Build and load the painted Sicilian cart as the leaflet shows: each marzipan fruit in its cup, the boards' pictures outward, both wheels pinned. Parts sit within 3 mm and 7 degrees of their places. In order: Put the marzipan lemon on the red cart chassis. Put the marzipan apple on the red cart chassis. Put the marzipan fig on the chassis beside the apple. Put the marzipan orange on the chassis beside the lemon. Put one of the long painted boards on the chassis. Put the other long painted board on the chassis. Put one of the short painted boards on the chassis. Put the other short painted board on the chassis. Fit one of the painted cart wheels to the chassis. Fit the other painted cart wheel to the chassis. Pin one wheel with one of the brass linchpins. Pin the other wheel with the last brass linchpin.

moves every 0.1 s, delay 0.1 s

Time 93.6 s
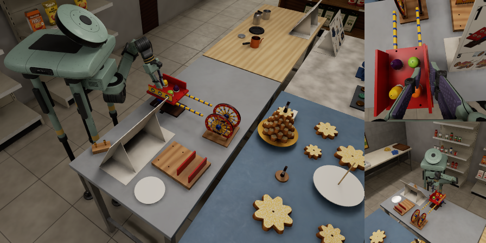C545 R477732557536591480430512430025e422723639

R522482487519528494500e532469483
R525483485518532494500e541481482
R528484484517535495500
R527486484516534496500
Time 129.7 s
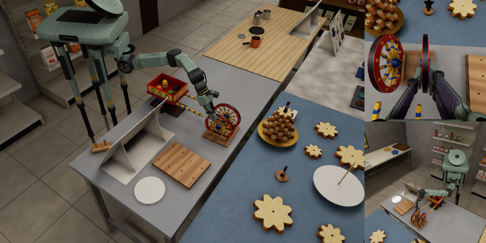C545 R550749508542587474447500415011e497720607

hold
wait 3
R500499500
hold
hold
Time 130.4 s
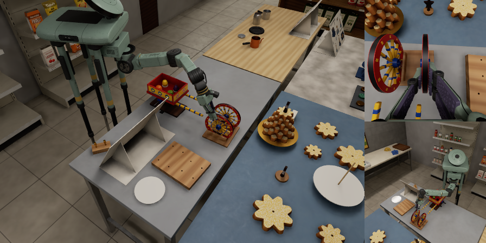C545 R550749508542587474447500415011e497720607

R500499500
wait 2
R500491500
R500482500
R499474501
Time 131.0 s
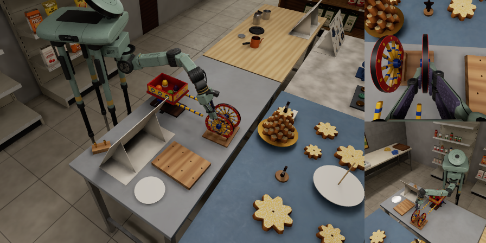C545 R550746508542587474447500415011e496718606

R499468502499500500500
R498460507
R495454513498501499500
R492452522497501499500
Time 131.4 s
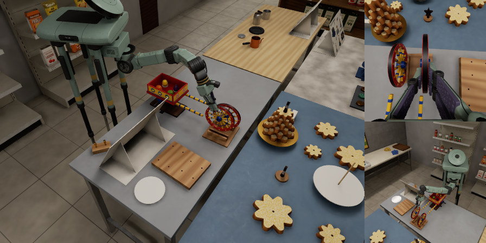C545 R549729510542586472446499416011e493710606

R489456530497501500500e503488526
R487462536e505495529
R486467540499501500500e505494534
R484472544
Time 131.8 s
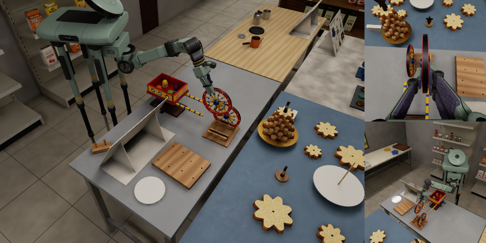C545 R543712525542585468445496417011e494706619

R483475548
R482481550501500501500
R482487549502500501500
R482492550503500500500
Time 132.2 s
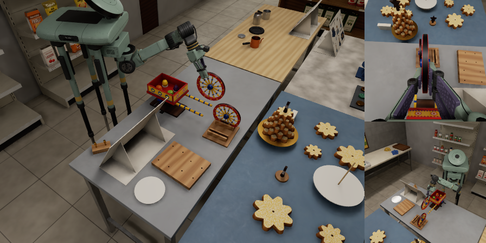C545 R536704545542585468444497417011e494703638

R481495553504500500500e497501541
R481500552505500501500e493500542
R481505552505499501500e491500543
R480509551505499501500
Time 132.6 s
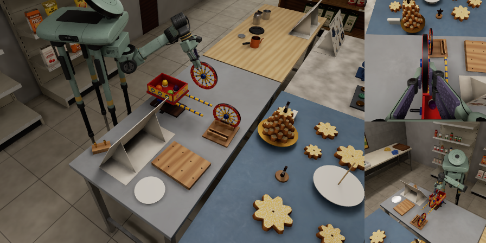C545 R527703567543586474445502417011e492703656

R480513551505500501500
R480518549504500501500
R480522548503500501500e483513548
R480525545e473508552
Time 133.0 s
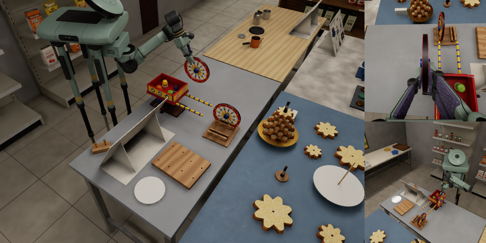C545 R519710588543587478445506417011e487708676

R479529544e473515551
R479534541499501501500e472522549
R481537536498501502500e470525546
R480541532497501502500e472533542
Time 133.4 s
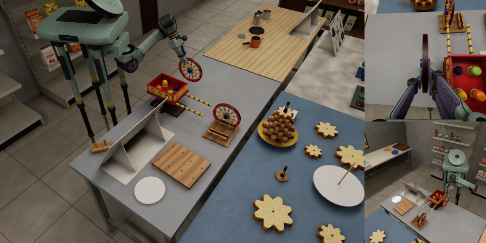C545 R510724605542587477444505417011e474716697

R480543525496501501500
R483543515497501501500
R485540507498501501500
R489530501499501501500
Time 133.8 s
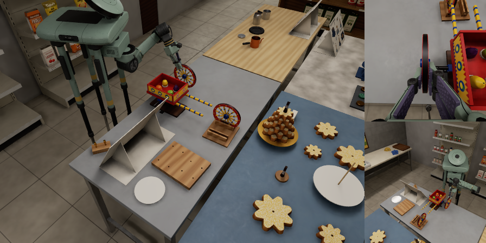C545 R502742613541587472443501418011e466732709

R493519498
R497510499
R499503500499500500500
hold
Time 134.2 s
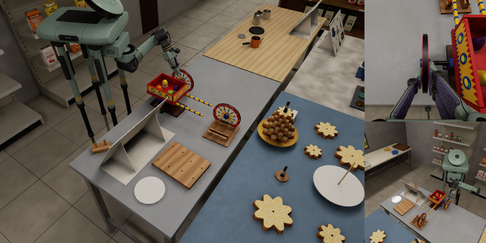C545 R501747612541587471442500418011e465736710

hold
R500500499
R499500497
R498501496501500500500
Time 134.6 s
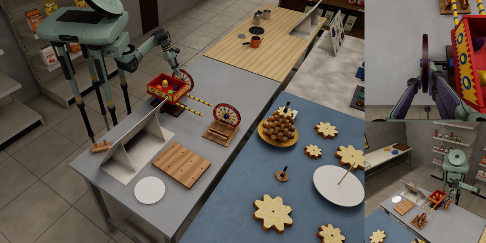C545 R501747612541586471442500418011e465736710

R498501495
R497500495
R497500496
R497500496
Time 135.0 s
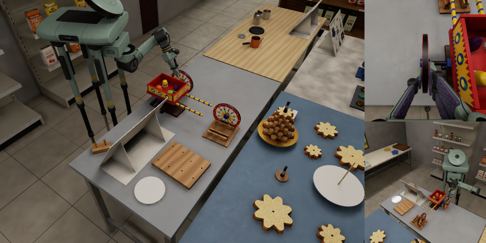C545 R499748610541587472442500418011e467734708

R497500496
R497499496
R498499497
hold
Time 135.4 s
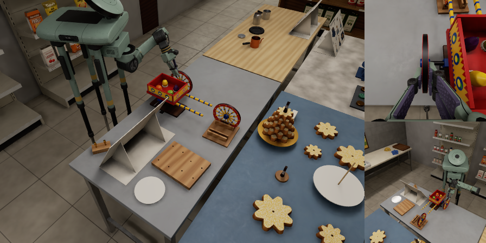C545 R498747608541587471442500418011e468732708

hold
hold
R497500496
R494500492
R493500490
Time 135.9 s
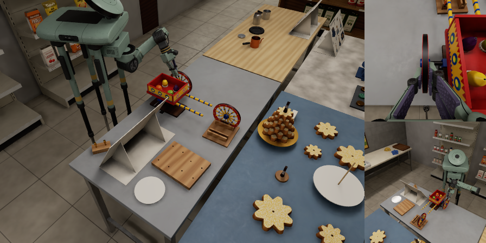C545 R497748607541587471442500418011e469731707

R493500490
R492500490500501500500
R492500490
R493499490
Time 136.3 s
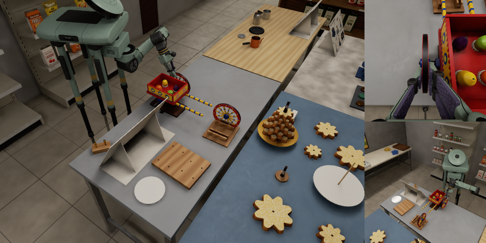C545 R494748602541587471442501419011e471728704

R494499491
R496500494
hold
hold
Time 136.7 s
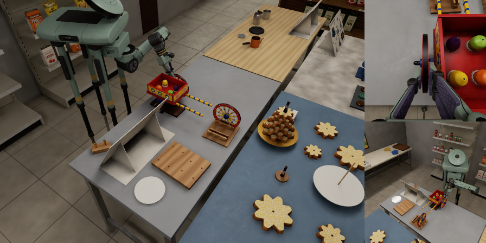C545 R492747600541587472442501419011e472725702

hold
R500500500500500501510
hold
hold
hold
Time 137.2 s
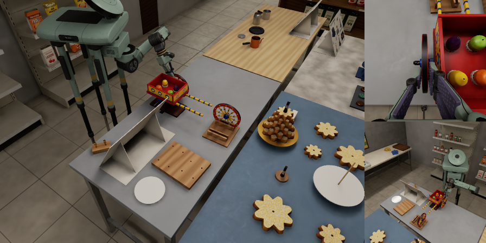C545 R492747600540587472442500419021e472725702

hold
hold
hold
hold
R500491500
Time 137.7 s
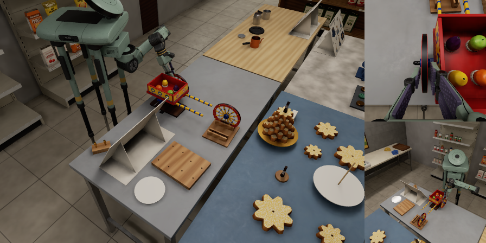C545 R492747600540587472442500419021e472725702

R500483500
R500479499e503491495
R502481497
R508486492
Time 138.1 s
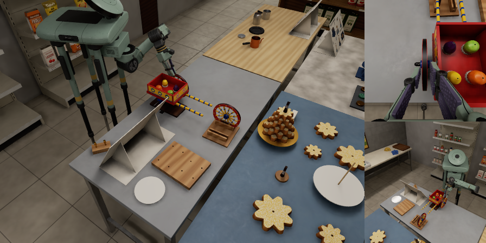C545 R492740599540587471442500419021e473722700

R515492486
R523495477501499500500
R530494470502499500517
R536492464502499500500
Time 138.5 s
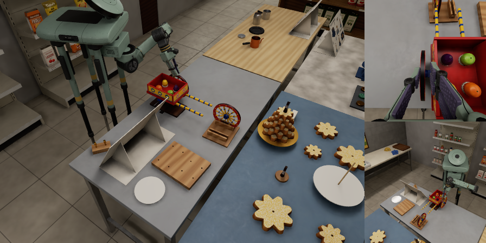C545 R502737590540588473443501418021e479715691

R538491461502499499500
R539491461500499499500
R540492460499499498500e521495461
R541495460498499498500e527511458
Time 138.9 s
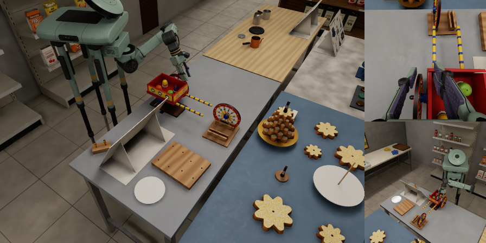C545 R518733574540588475444503417038e488709674

R539498460497499498500e524514460
R539502460496499498500e517508464
R540504459496499498500e514505464
R539505461e512505463
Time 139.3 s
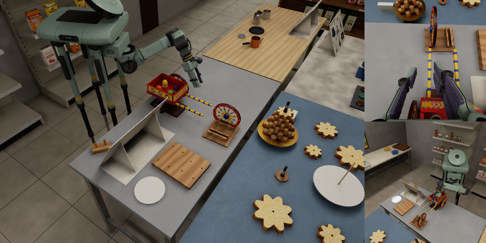C545 R535733557542587472445500416038e496713657

R539506461498500498500
R540507460
R539507461499499499500
R536506464500499500500
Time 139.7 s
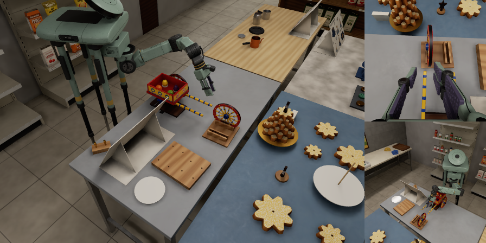C545 R552736540542586472446499416038e500714638

R532505469501499500500
R523504476
R516504484
R508502492
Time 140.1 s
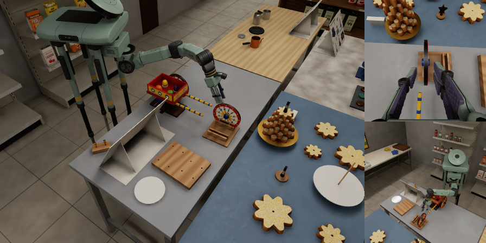C545 R562738529542587473446500416038e499715622

hold
hold
hold
R501507500
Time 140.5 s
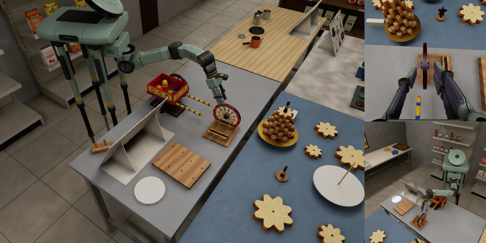C545 R563738529542586473446500416038e499716622

R501514500
R500519501
R500520501
R500519500
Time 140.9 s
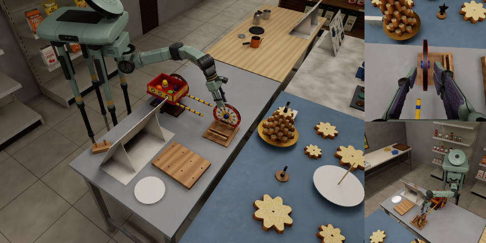C545 R563745529542586473446500416038e501719624

R500515500
R500509500
hold
hold
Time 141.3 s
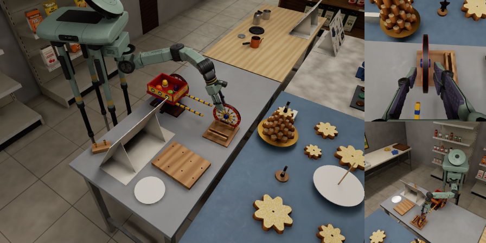C545 R563749529543586473446500416038e501721625

R500500500500500500462
hold
hold
hold
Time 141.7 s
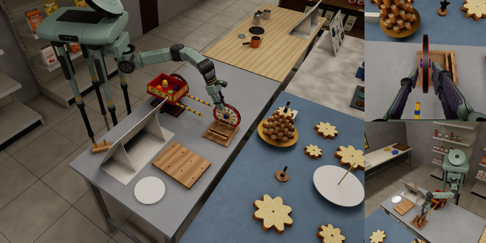C545 R563749529543586473446500416023e501721625

hold
hold
hold
hold
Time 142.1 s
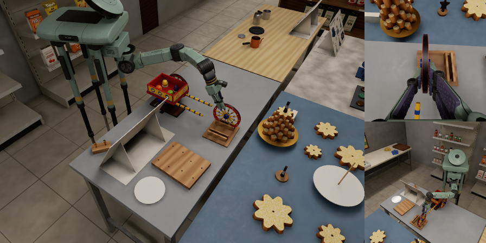C545 R563749529543586473446500416011e501721625

hold
hold
hold
hold
R500492500
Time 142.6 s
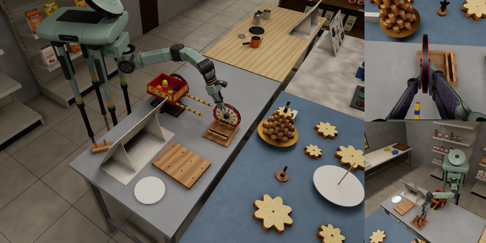C545 R563749529542586473446500416011e501721625

R500483500
R499474500
R498469500
R491462501
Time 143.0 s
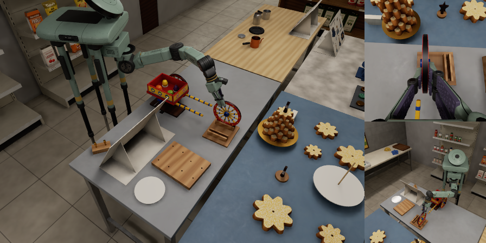C545 R563741529542587473446500416011e500716622

R481458501499500499500
R471458502498501498500
R462464503497501499500e497489512
R456469503497502501500e500497510
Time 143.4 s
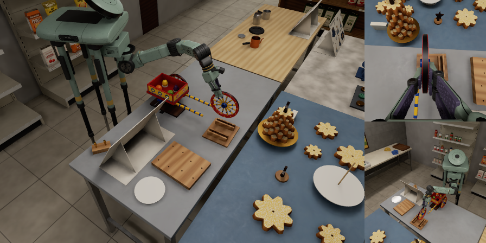C545 R553724530544585471446499416011e497709625

R455474504498502502500e499496509
R451478503498502503500
R448481504498502503500
R447486504498502504500
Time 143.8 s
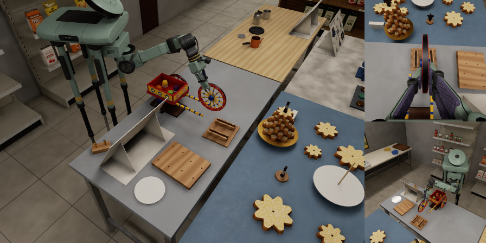C545 R533713531541585466443494418011e496706630

R448491504499502504500
R446495503500502504500
R445499504501501503500e498496501
R445504504501501503500
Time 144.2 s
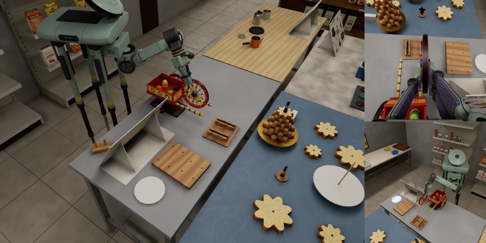C545 R511710533536586464442491419011e494703632

R447508504502501501500
R449512504503500500500
R448516504504499498500
R452521504504499497500
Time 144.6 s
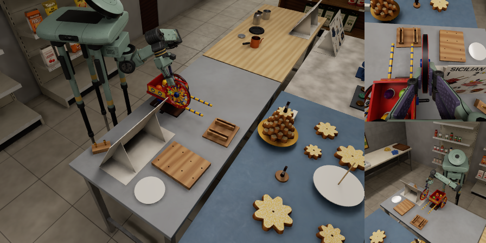C545 R488714535536587467442493419011e492699631

R453525504504499497500e495493489
R462525505503499498500e497497490
R469524506
R476525508501500499500
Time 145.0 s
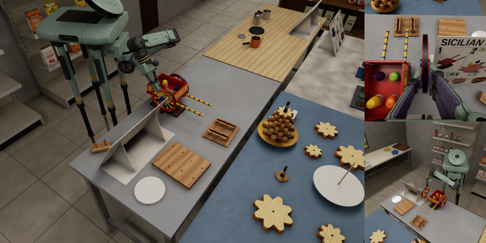C545 R470724537541587471443500418011e491697628

R480525509
R482524509e508513494
R484522509500500501500e511520489
R485521509e508516492
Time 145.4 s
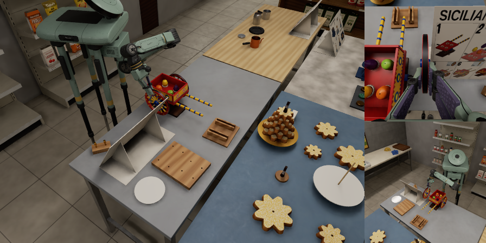C545 R461734540542586471443501418011e493701625

R486520509e504508496
R488518508
R489518506
R491516505
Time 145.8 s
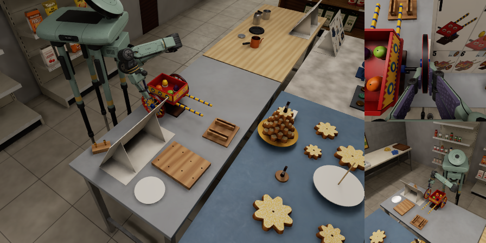C545 R456743544541586472443501418011e494703624

R493512504
R496507503
hold
hold
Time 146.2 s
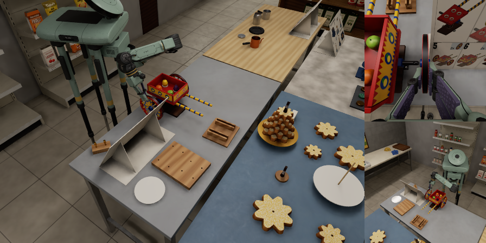C545 R453747545541587472443501418011e494704624

hold
R501500501
R502500501
R503500502499501500500
R503500503
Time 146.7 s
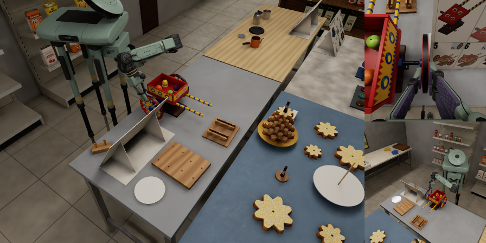C545 R454747546541587472442500418011e495705625

R503500504
R503500504
R502500504
R502500504
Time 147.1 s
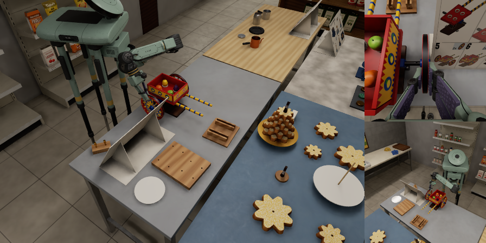C545 R455748547541586471442500419011e496706627

R502500503
hold
hold
hold
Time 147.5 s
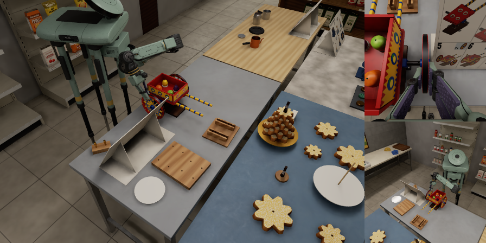C545 R456748548541587471442500419011e496706628

R503500504
R506500508
R508500510
R507500510
R508500510
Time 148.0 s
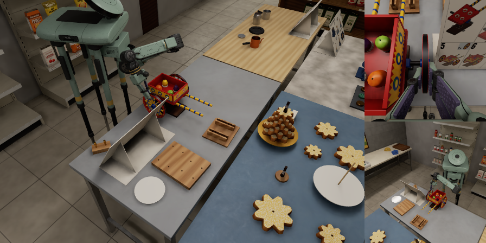C545 R458748552541587471442500419011e497708633

R508500511
R507500510e504508511
R506500509
R504500505
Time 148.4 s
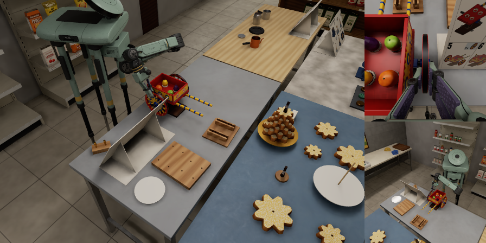C545 R461748556541587471442500419011e498711638

hold
hold
R500500500501500500510
hold
